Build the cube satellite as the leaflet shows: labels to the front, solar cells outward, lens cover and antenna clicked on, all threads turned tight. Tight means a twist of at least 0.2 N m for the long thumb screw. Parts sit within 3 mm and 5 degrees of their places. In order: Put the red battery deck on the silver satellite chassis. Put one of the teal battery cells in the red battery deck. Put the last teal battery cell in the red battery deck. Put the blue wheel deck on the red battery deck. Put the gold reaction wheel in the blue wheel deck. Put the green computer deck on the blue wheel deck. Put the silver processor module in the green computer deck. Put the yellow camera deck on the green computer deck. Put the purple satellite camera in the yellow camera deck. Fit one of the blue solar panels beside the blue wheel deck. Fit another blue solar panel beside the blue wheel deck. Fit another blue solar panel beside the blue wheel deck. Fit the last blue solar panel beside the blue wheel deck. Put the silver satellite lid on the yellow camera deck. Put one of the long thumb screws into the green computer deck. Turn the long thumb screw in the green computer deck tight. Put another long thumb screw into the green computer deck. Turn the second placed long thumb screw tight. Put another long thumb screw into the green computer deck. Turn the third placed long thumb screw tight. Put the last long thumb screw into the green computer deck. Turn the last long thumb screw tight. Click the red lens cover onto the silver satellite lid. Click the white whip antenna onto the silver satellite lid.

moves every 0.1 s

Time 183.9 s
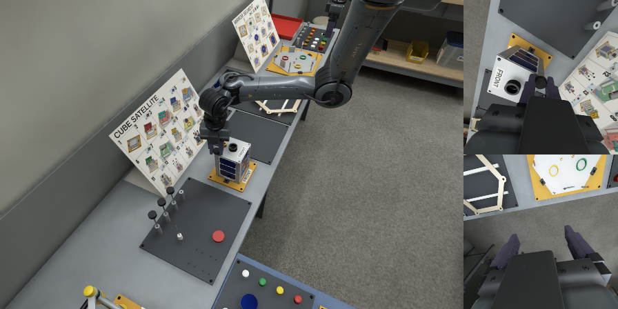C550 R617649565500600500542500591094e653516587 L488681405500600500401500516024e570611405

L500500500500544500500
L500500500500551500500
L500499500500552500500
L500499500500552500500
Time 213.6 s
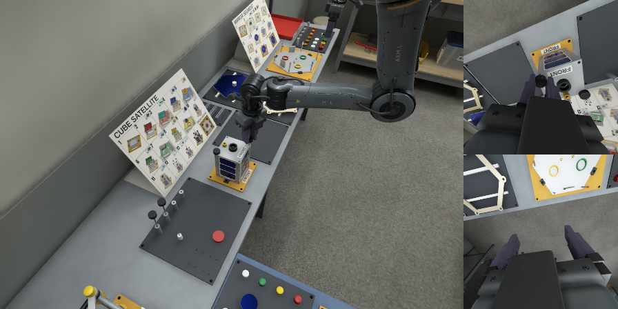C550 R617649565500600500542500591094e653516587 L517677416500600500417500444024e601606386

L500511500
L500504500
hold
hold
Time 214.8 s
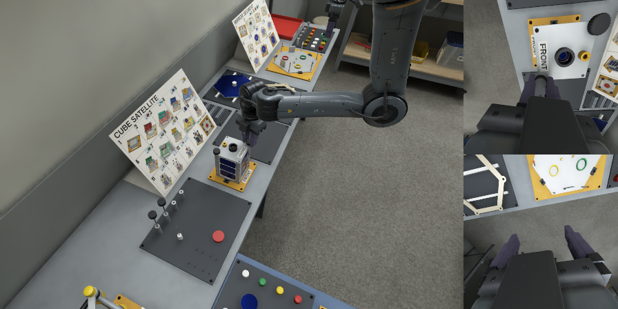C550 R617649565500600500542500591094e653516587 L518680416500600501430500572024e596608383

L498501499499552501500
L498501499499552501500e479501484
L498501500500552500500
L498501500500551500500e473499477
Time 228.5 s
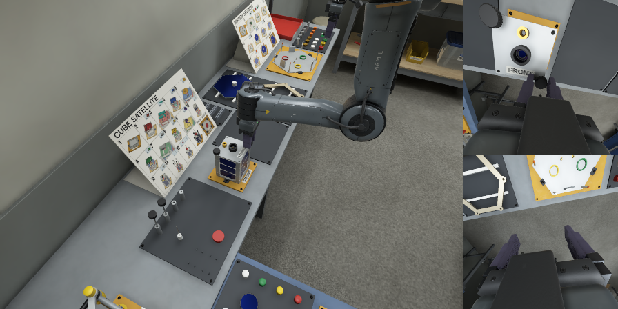C550 R617649565500600500542500591094e653516587 L517680416500600500530500595029e579607370

L500500500500449500500
L500500500500449500500
L500500500499450500500
L499499500499450501500
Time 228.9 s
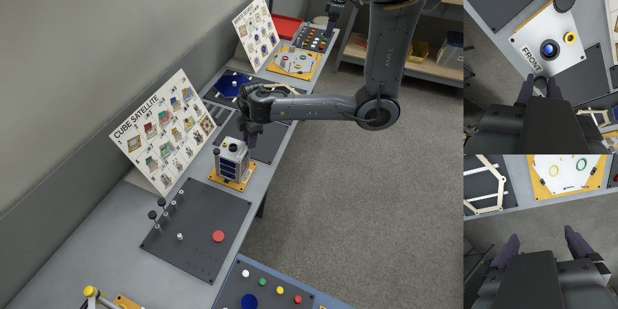C550 R617649565500600500542500591094e653516587 L517680416501600500453500588029e591608381

L499499500500450501500
L500500500500449501500
L500500501500449501500
L500500500500450500500
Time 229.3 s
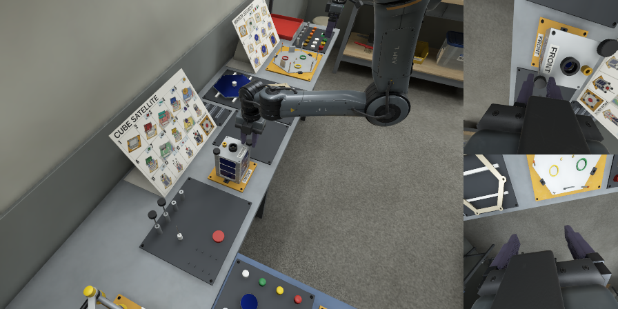C550 R617649565500600500542500591094e653516587 L517680416500600500404500528029e597607383

L500500500500450500500
L499500500499450501500
L499500500499449501500
L500500500500453500500
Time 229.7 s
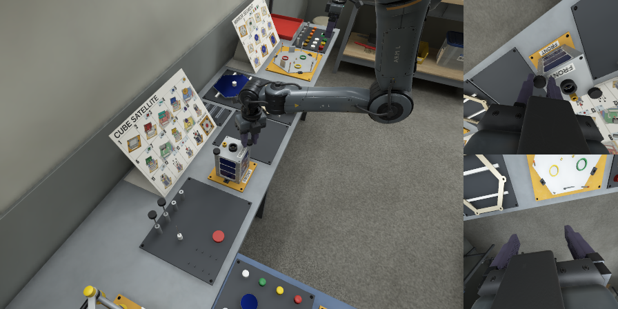C550 R617649565500600500542500591094e653516587 L517680416500600500412500453029e600607385

L500500500500471500500
L500500500
hold
L500500500500501500470
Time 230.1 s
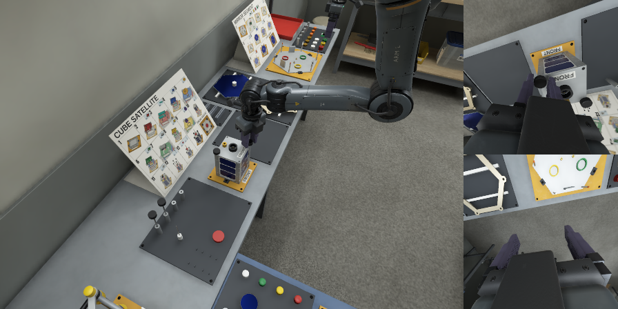C550 R617649565500600500542500591094e653516587 L517680416500600500421500439029e601606386

hold
L500500500500500500500
hold
hold
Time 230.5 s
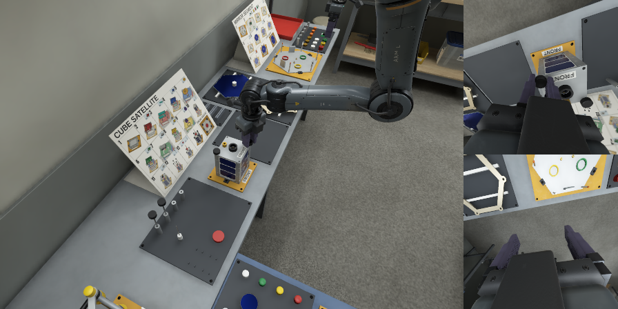C550 R617649565500600500542500591094e653516587 L517680416500600500421500439023e601606386

hold
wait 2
L499500499500522500500
L499500499500544500500
L499500499500551500500e493501492
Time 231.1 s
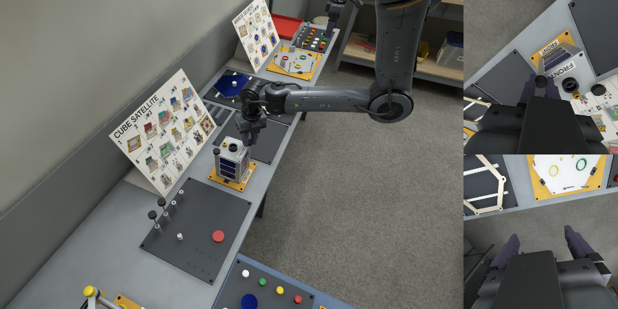C550 R617649565500600500542500591094e653516587 L517680416500600500403500477023e600607385

L499500499500552500500
L499500499500552500500
L499500499500551500500
L499500499500551501500
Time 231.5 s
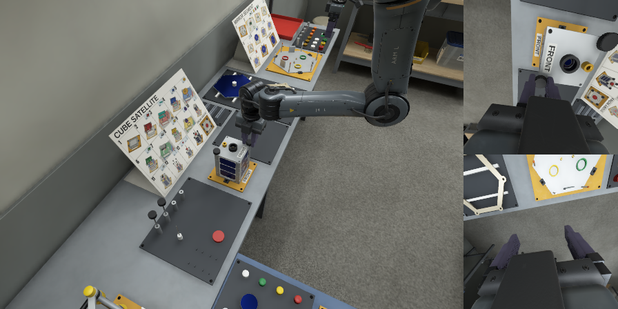C550 R617649565500600500542500591094e653516587 L517680416500600500415500553023e597607383

L499500499500552501500
L498500499500552500500e482503489
L498500499500552500500
L498500500500552501500
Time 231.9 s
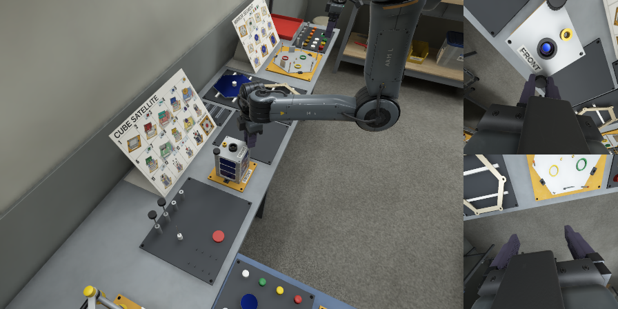C550 R617649565500600500542500591094e653516587 L518680416501600500478500598023e590608379

L498500500500552501500
L498500500500552501500e471498474
L498500500500552501500
L498499500500551501500
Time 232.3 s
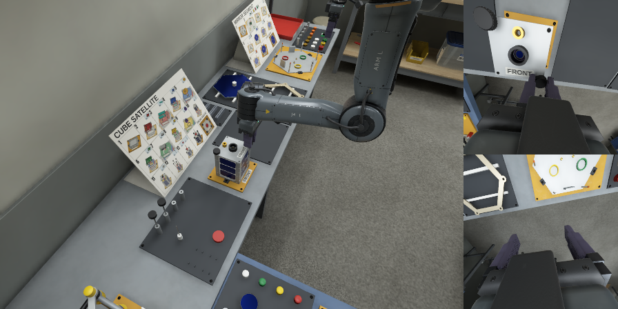C550 R617649565500600500542500591094e653516587 L518680416500600500554500584023e579607370

L498499500500552501500
L498499500500552500500
L498499500500552500500
L499499501500552500500
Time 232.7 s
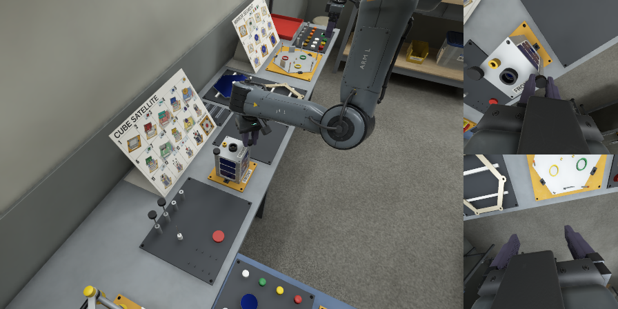C550 R617649565500600500542500591094e653516587 L517680416500600500598500520023e565602358

L499499501500552500500
L499499501500552500500
L499499501500551500500
L499499501500551500500
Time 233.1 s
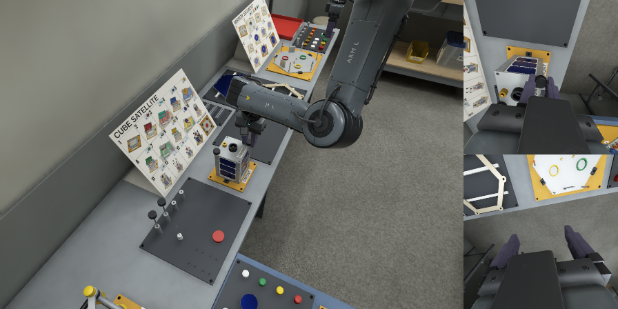C550 R617649565500600500542500591094e653516587 L517681416500600500583500444023e553596351

L499499500500551500500
L500499500500551500500
L500499500500551500500e484489495
L500499500500551500500
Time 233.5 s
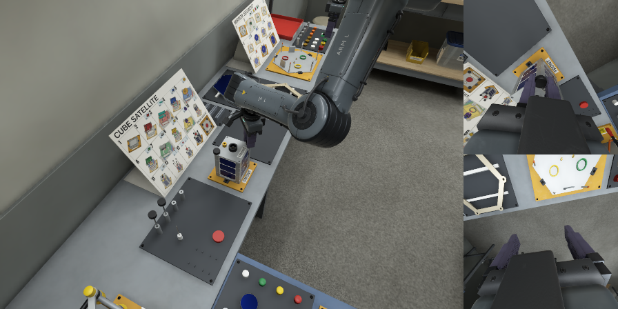C550 R617649565500600500542500591094e653516587 L517681416500600500519500402023e544591348

L500499500500552500500
L500499500500551500500
L500499500500551500500
L500499499500551500500
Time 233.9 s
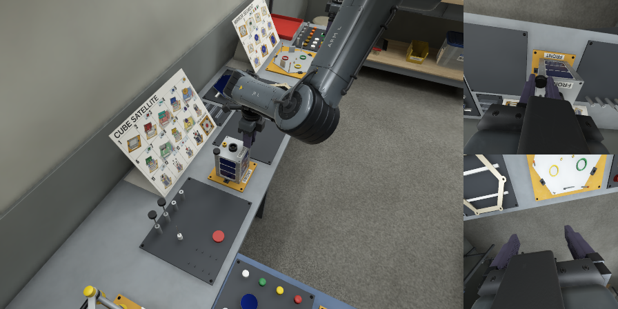C550 R617649565500600500542500591094e653516587 L517681416500600500443500418023e537586347

L500499499500551500500
L500499499500551500500e490493500
L500499499500548500510
L499499499500530500507
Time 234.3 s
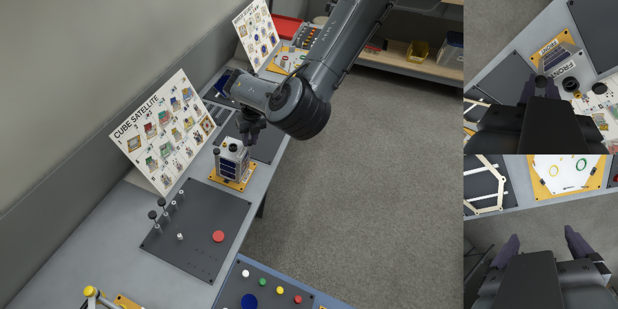C550 R617649565500600500542500591094e653516587 L517681416500600500403500476023e532582347

hold
hold
hold
L501500500500500500500
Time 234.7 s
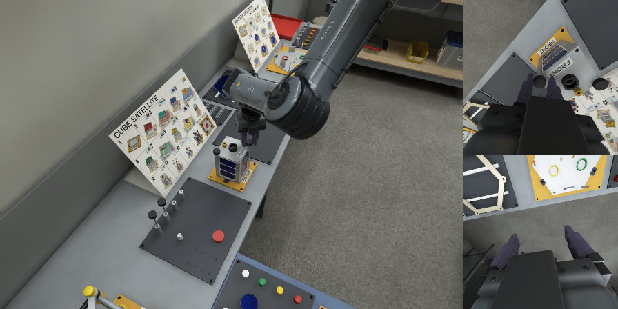C550 R617649565500600500542500591094e653516587 L517680416500600500402500479030e531582347

L501500500500496500500
L500500500500478500500
L500500500500459500500
L500501500500450500500
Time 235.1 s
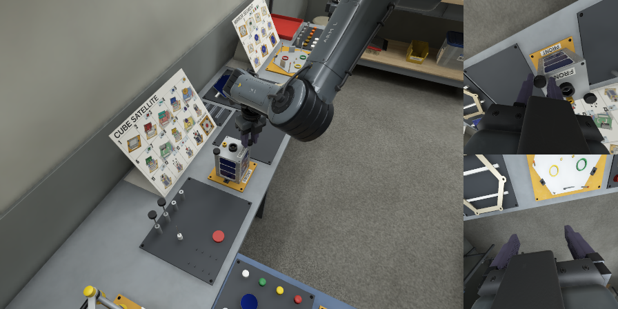C550 R617649565500600500542500591094e653516587 L517680416500600500420500440030e533583347

L500500500500449500500
L500500500500449500500
L500500500500449500500e517512502
L500500501500449500500
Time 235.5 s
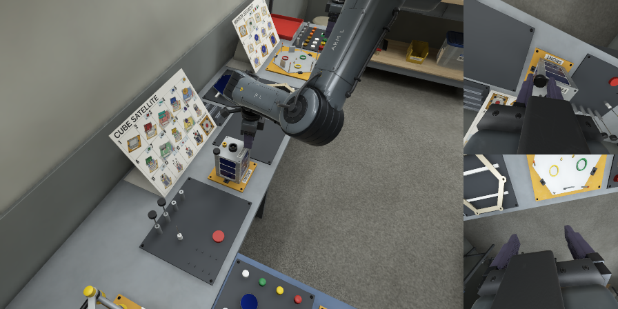C550 R617649565500600500542500591094e653516587 L517680416500600500486500401030e539587347

L500500500500448500500
L500500500500449500500
L500500500500449500500
L500500500500449500500
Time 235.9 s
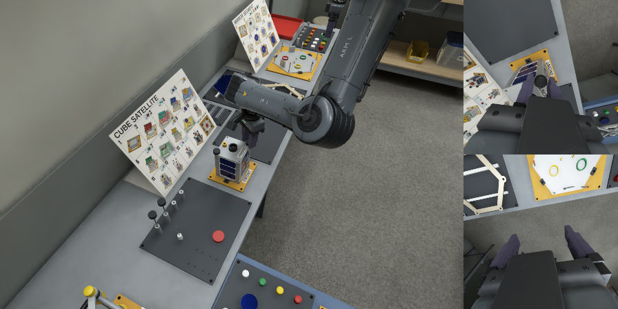C550 R617649565500600500542500591094e653516587 L517680416500600500561500421030e547592349

L500500500500449500500e522513509
L501501500500449500500
L501501500500449500500
L499500500500449500500
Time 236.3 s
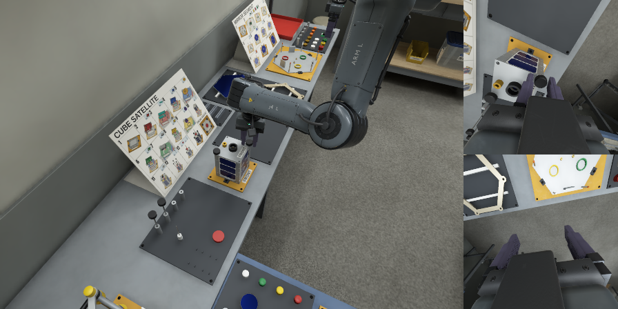C550 R617649565500600500542500591094e653516587 L517680416500600500599500488030e557597352

L499500501500449500500
L500500500500449500500e527514520
L501500500500449500500
L501500500500449500500
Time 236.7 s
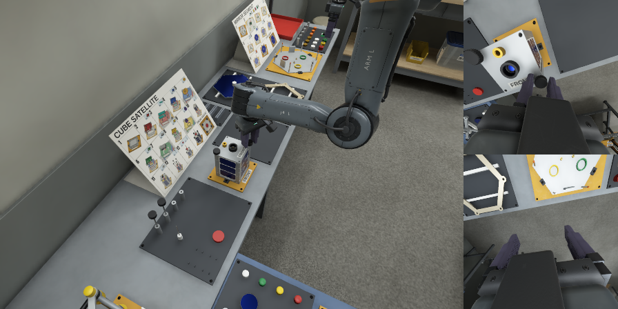C550 R617649565500600500542500591094e653516587 L517680416500600501578500562030e568603360

L499500500500449500500
L499500501500449500500
L500500501499449500500
L501500500499450500500
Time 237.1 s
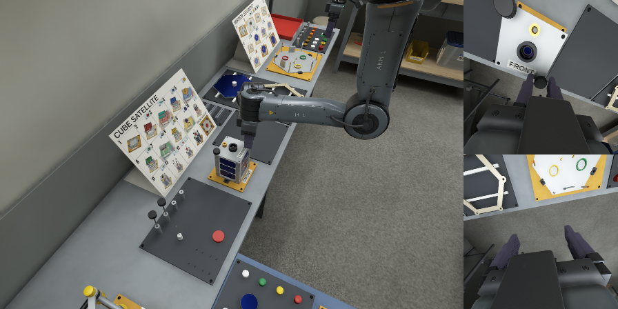C550 R617649565500600500542500591094e653516587 L517680416500600500511500599030e582608372

L500500500500450500500
L500499499500449500500
L499499500500449501500
L499500501500450501500
